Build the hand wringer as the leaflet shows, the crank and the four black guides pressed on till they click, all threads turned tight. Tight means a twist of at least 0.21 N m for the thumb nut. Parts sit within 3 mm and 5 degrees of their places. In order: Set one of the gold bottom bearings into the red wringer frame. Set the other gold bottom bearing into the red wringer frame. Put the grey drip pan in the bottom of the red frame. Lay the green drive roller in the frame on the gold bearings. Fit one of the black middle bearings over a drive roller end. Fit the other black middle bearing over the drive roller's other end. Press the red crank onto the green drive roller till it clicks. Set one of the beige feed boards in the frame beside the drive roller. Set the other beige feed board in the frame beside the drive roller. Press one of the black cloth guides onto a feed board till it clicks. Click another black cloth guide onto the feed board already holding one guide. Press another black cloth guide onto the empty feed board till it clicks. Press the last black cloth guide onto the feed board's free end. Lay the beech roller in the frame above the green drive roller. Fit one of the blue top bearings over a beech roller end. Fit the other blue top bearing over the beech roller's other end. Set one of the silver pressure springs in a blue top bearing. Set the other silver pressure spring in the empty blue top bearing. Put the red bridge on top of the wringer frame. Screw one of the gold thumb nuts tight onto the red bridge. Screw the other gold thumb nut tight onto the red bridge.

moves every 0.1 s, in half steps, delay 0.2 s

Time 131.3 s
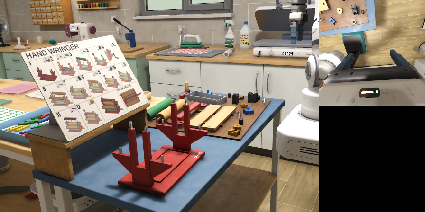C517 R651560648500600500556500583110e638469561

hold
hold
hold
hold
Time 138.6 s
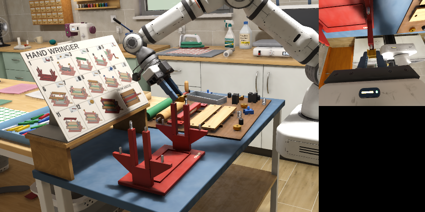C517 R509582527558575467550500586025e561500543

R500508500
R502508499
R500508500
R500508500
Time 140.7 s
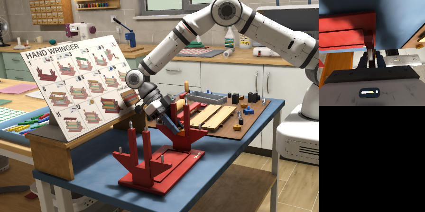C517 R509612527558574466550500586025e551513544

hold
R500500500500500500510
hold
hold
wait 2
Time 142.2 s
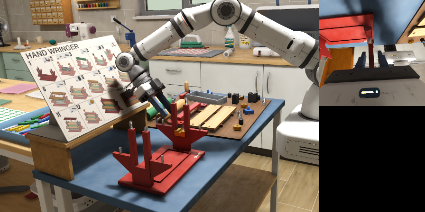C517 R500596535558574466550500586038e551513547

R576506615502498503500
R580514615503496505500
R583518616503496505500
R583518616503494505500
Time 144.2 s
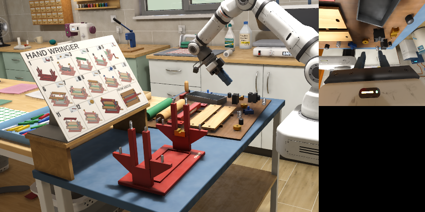C517 R577604650562575476536500593038e587507603

R537566552
R515560523502498499500
R503536505
R498514501
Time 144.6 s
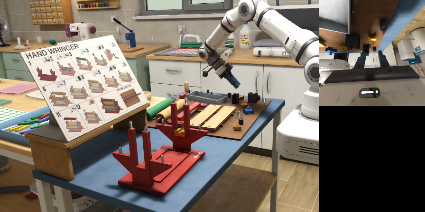C517 R590615668563574475535501594038e592518615

hold
hold
hold
hold
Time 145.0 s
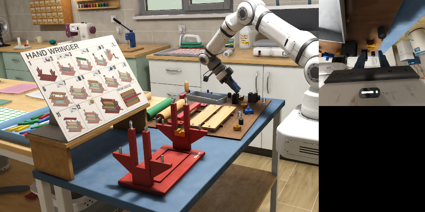C517 R590620668563574476535500594038e591521616

R499518498
R499536498500502500500
R499544498
R500538500
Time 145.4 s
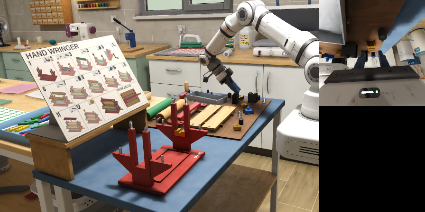C517 R590622668563574476535500594038e591521617

R500522500
hold
hold
R500498500500500500462
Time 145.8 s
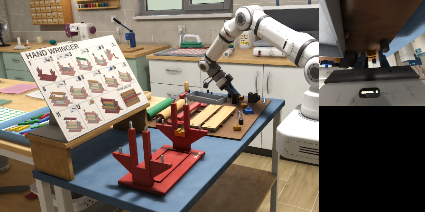C517 R590628668563574476535500594038e590526619

hold
hold
R502500499
hold
hold
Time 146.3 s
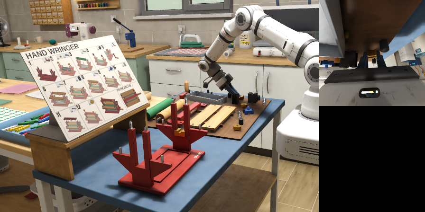C517 R590628668563574476535500594025e590526619

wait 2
R499474498
R497444495
R487416480
R474406460500496500500
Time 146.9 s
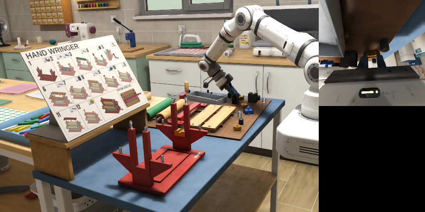C517 R590627668563574476535501594025e590525618

R456410433500490500500
R440424412501484502500
R432444399499476503500
R427460395499468503500
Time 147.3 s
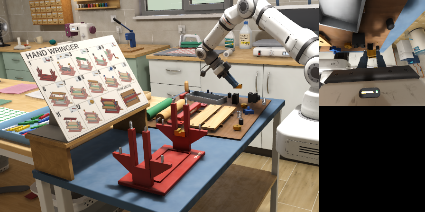C517 R585609660563574478532500595025e590511609

R424470395499460506500
R421474394500454507500
R421476394499448506500
R421476394499444506500
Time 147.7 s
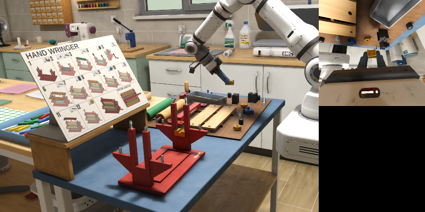C517 R570600639565576493511500599025e584498591

R419476395499438506500
R419474395499434506500
R419476395499428506500
R418476396499426506500
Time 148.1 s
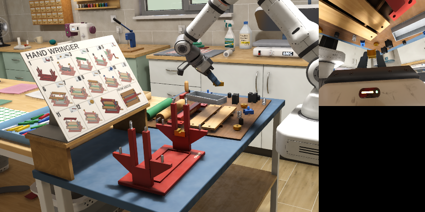C517 R554595618559579518471500596025e581489571

R418476393499424503500
R421474389499422503500
R421476387501420502500
R424474385501420502500
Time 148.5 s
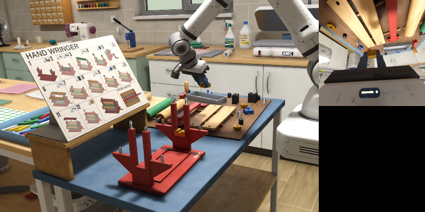C517 R537590596540580544427499568025e583482552

R427474381501420502500
R428474380501422502500
R433474376503424501500
R434474374503426501500
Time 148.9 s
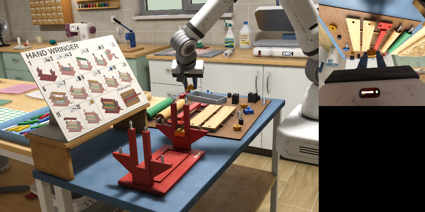C517 R521585572509580559402498517025e589478538

R437474371506428501500
R439474370506432501500
R441474369506436501500
R441474369504442502500
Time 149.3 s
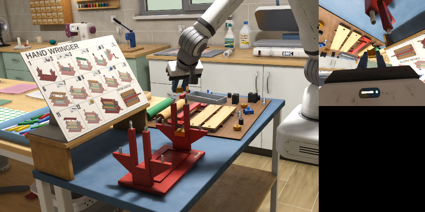C517 R508580545477578557406498465025e594476529

R442474368504448502500
R442474368504454502500
R443474370504462502500
R443474370503468501500
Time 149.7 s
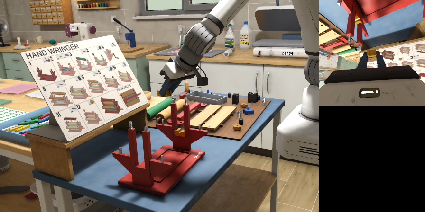C517 R497575518454576545429499429025e595477522

R446480370501478502500
R448492374501486502500
R454522389
R462548413498498501500
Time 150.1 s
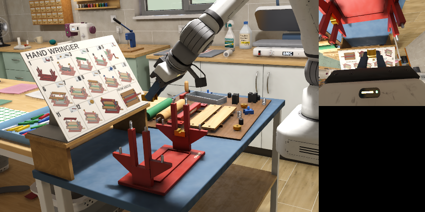C517 R486570491444575535448501415025e590482512

R477562450
R492556484
R500534500
hold
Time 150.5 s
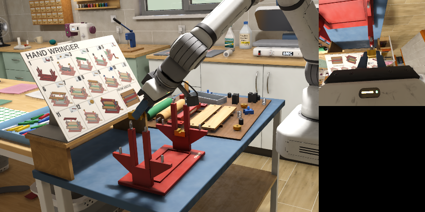C517 R479578472443575534450501413025e581492501

hold
hold
hold
hold
R501502502
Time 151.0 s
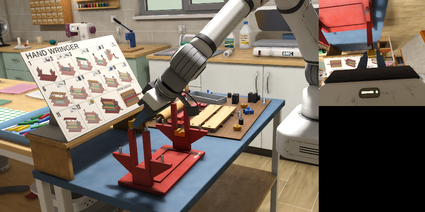C517 R479582472443575533450500413025e580493500

R504506502
R504510502502498499500
R503510501
R502510499
R499510498
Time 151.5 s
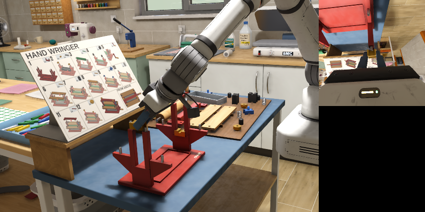C517 R479584472443575533451501413025e580493500

R500508500
hold
hold
hold
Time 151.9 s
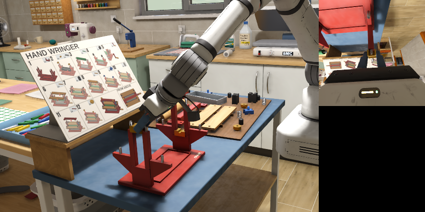C517 R479586472443575533451501413025e579494499

hold
R502514499
R503532501
R502550499
R500558500
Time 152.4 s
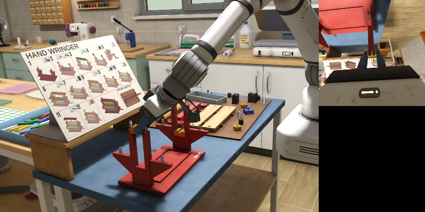C517 R480588472443575533451501413025e579494499

R500564500
R500564500
R500562500
R500560500
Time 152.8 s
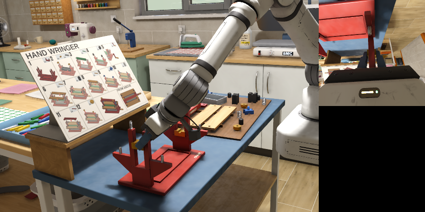C517 R480600472443575534451501413025e575499497

R500550500
R500536500
R500518500
hold
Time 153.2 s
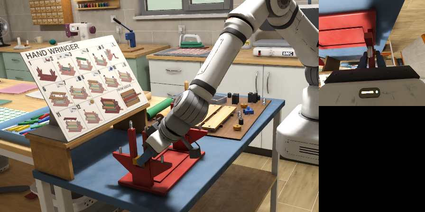C517 R480611472443575533451501413025e571505494

hold
R500500500500500500510
hold
hold
hold
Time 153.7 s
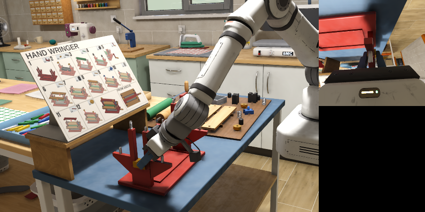C517 R480613472443575534450501413025e570506493

hold
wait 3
R513478494
R526452485
R540428476
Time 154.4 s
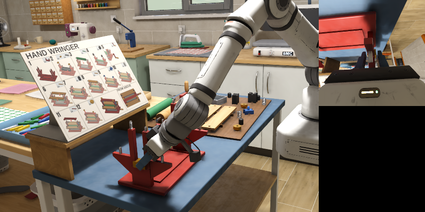C517 R480613472443575534451501413035e570506493

R547420477
R562422488
R578428509500502500540
R594450541497506499540
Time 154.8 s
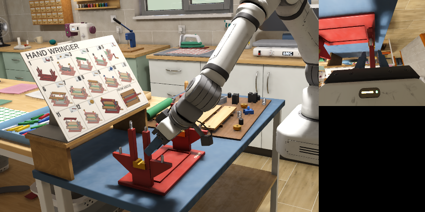C517 R488598468442575533451501413035e578498494

R601474570494514499540
R603496588492524498540
R602506594490532499540
R596512600487542502537
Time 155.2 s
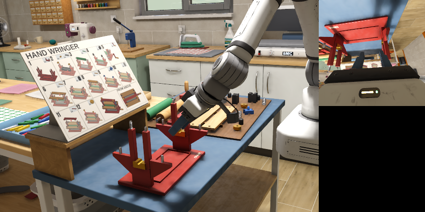C517 R507589478444576535445499416050e592485502

R591512606484550501500
R582512611482558502500
R575514618479564504500
R564514623477570505500
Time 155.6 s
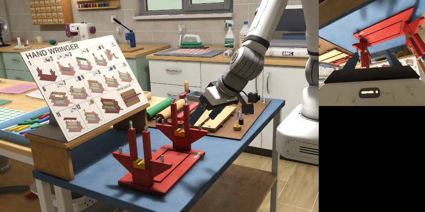C517 R526591498455579542423490437086e602477512

R554512630477574505500
R542512633478580507500
R533512634478584510500
R524512635476586511500
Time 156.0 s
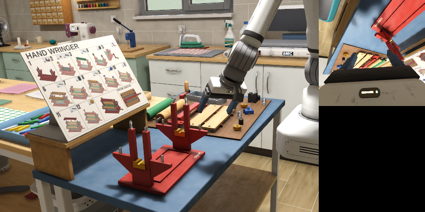C517 R538593524474585547403480483091e607472523

R517512635477588513500
R512512635480590513500
R512512635480590513500
R512512635481590515500
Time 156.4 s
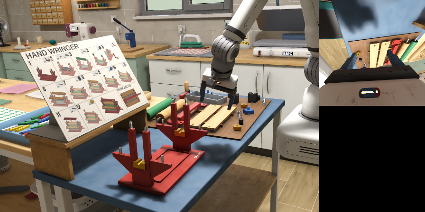C517 R543596551495591541414475545091e607471534

R512510635484590515500
R511510634484588515500
R510512632484586515500
R508510633487582516500
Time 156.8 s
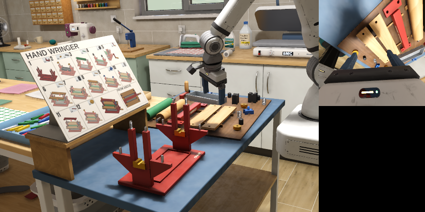C517 R545598578508596527460478589091e603472545

R508510633488580515500
R507510634490574514500
R507512634490568511500
R507510634490560511500
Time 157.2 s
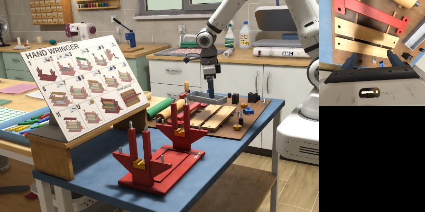C517 R547600604509599512518487597091e599476560

R507510634493554512500
R507510634495546510500
R508510633495538508500
R507514634496528505500
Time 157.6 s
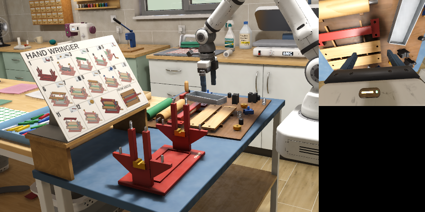C517 R548602632504600502557496582091e597483577

R507522632498520504500
R506540615501510502500
R505554592
R504560557
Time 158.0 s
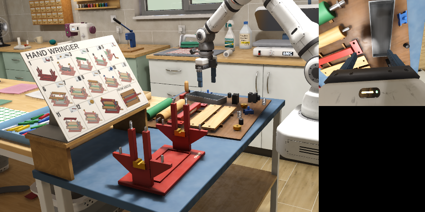C517 R549606659500600499572501570091e595494594

R501554528
R500534507
hold
R499500498
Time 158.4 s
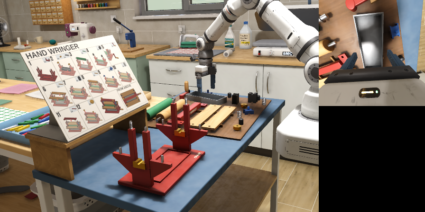C517 R550618669501600499572500570091e592505605

hold
hold
hold
R497516502
R493534507500502500500
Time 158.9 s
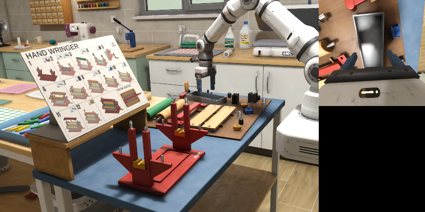C517 R550618669500600500572500570091e592505605

R493544507
R497538502
R500520500
hold
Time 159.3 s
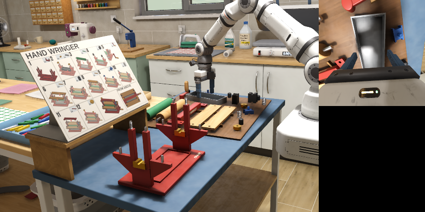C517 R549624670501600499572500569091e590509607

hold
R500500500501500502460
R500500500501500502460
R502498499500500500460
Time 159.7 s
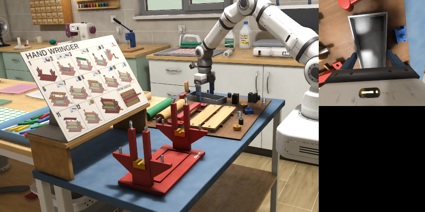C517 R549627670501600500572500569091e590511608

R502498499500500500460
R500498500500500500460
R500498500500500500490
R500500500500500500490
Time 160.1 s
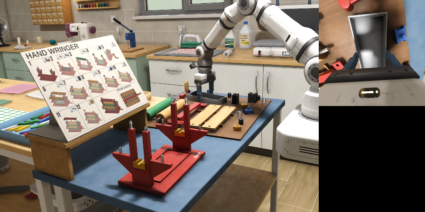C517 R549627670500600500572500569080e590510608

R500500500500500500490
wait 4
R499472496
R496446491
R490422466
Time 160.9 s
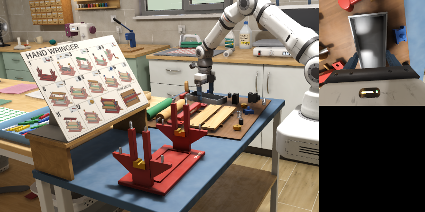C517 R549627670500600500572500569079e590510608

R481418438500498500500
R470424410500494500500
R463436388500488500500
R461448378498480501500
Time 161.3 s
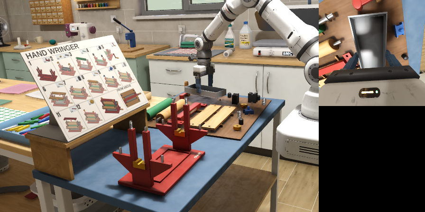C517 R546614664500600500572500569079e591501601

R460454373498476501500
R459458372497470499500
R457458373499466498500
R457458373500462500500
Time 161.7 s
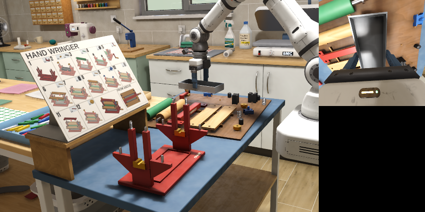C517 R539602640499600500563500578079e592489585

R460458373498458501500
R460458373498454501500
R458458374499452498500
R457458373499450498500
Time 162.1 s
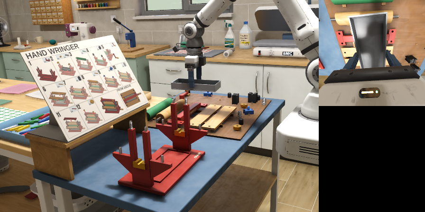C517 R531593614500600500541500591079e593481569

R457458373498448501500
R457458373498446501500
R457458373498446501500
R457456373500446500500
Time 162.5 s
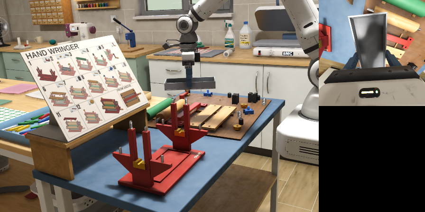C517 R522585588500600500507500600079e596477556

R458456374500446500500
R457456373497448499500
R457458373497450499500
R457458373498450501500
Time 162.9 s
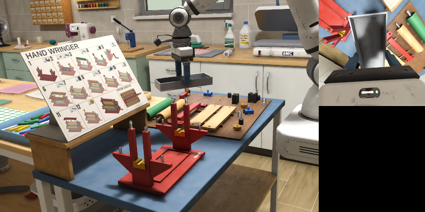C517 R514576562500600500469500595079e596475546

R458458374500452500500
R459460372500456500500
R457470373498460501500
R457492373498466501500
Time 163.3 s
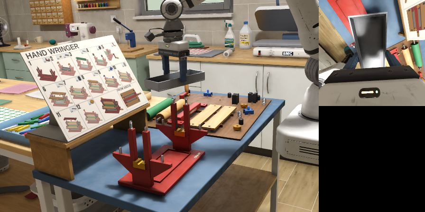C517 R506568536500600500438500579079e594476538

R459522379497470499500
R465564399499474498500
R473600427500478500500
R485626459498486501500
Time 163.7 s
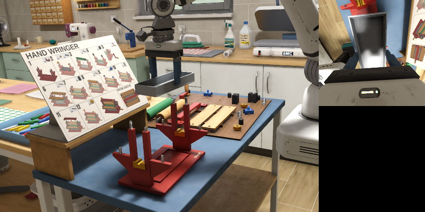C517 R498566510501600500421501561079e585481529

R492634481498492501500
R495630496
R498620501
R499608503
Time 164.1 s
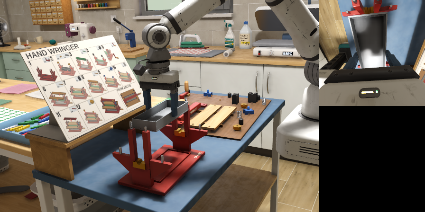C517 R494589499501600499414501551079e575489522

R501596502
R500578500
R500560500
R500532500
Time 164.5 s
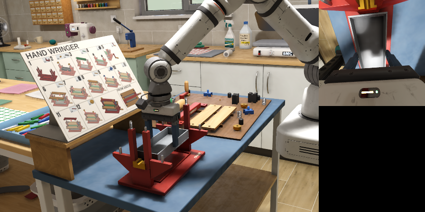C517 R494612500501600499414501551079e566497520

R501512502
hold
hold
hold
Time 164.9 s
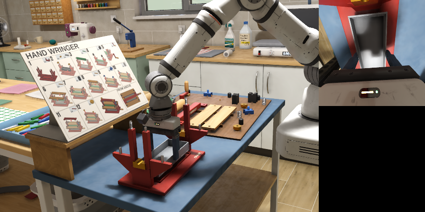C517 R494621500501600499414501551079e562501519

hold
R503498501500500493500
R503500501501498487500
R503504501500498486500
R501508502501500490500
